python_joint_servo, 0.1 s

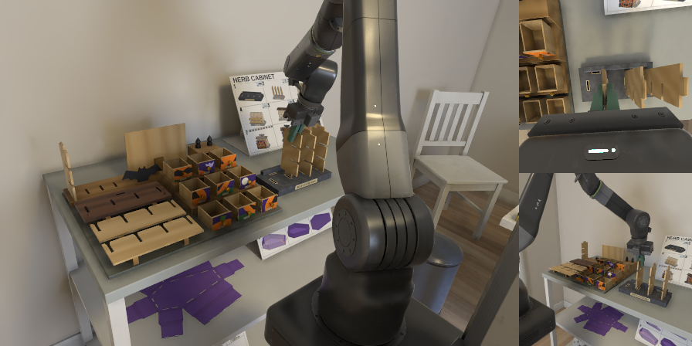R joints 28 37 82 13 43 -36, 554 -292 157, 35 0 -94, -1 -100 0, 4. Torso joints 469. Base. Camera -162 448 547, 68 -58 -45, -62 -78 7
arm.servo_j([0.484, 0.653, 1.432, 0.231, 0.752, -0.623])
arm.gripper.move(0.004)
torso.move(0.469)
base.move(0.000, 0.000, 0.000)

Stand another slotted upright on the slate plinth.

arm.servo_j([0.488, 0.674, 1.436, 0.251, 0.732, -0.643])
arm.gripper.move(0.000)
